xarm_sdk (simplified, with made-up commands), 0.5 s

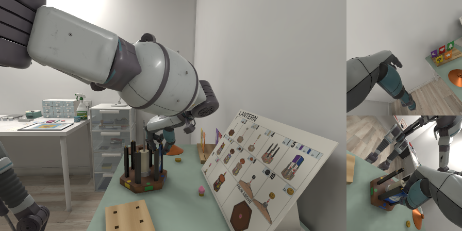R 658 -88 131, -1 40 -92, -91 37 17, 3, tips 21 41 153, 24 76 155, 9 55 93. L 701 502 398, 0 0 -100, -100 0 0, 84, tips 21 13 152, 21 -128 153, 9 -54 94. Base. Camera 657 -726 371, 7 98 -18, 100 -7 2
right.set_servo_cartesian([658.0, -88.0, 130.7, 169.4, 21.2, -116.0])
right.set_gripper_position(25)
right.move_thumb(21.2, 41.3, 152.8)
right.move_index(23.7, 75.6, 154.8)
right.move_middle(8.8, 54.7, 92.9)
left.set_servo_cartesian([700.8, 502.1, 398.3, -179.9, 0.0, -90.0])
left.set_gripper_position(599)
left.move_thumb(21.5, 13.4, 151.9)
left.move_index(21.5, -127.6, 153.1)
left.move_middle(8.9, -54.1, 93.6)
base.move(0.0, 0.0, 0.0)

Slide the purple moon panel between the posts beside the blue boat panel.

right.set_servo_cartesian([665.8, -100.7, 188.2, 171.0, 18.7, -124.9])
right.set_gripper_position(27)
right.move_thumb(20.8, 40.8, 152.9)
right.move_index(23.5, 75.8, 154.5)
right.move_middle(8.8, 54.7, 93.0)
left.set_servo_cartesian([730.6, 473.4, 373.9, -179.1, 3.0, -90.0])
left.set_gripper_position(400)
left.move_thumb(21.7, -4.7, 153.1)
left.move_index(21.5, -104.1, 154.4)
left.move_middle(8.9, -54.0, 93.4)
base.move(0.1, 0.0, 0.0)
